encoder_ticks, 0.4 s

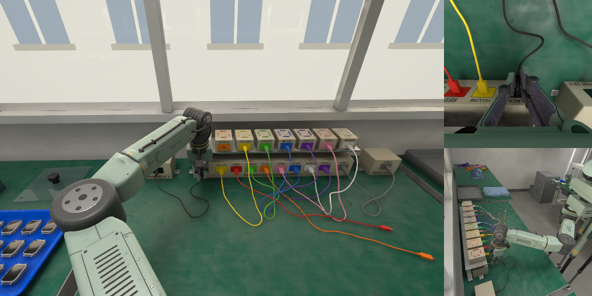R joints -63 96 87 79 -91 -87 -33, 812 244 61, 15 4 -99, -29 96 0, 9. Torso joints 596. Base. Camera 243 22 567, 82 21 -54, 25 -97 0
1336,3144,3041,2942,1012,1064,1674,9,596,0,0,2048

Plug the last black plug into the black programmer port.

1353,3142,3041,2911,1017,1064,1686,0,596,0,0,2048
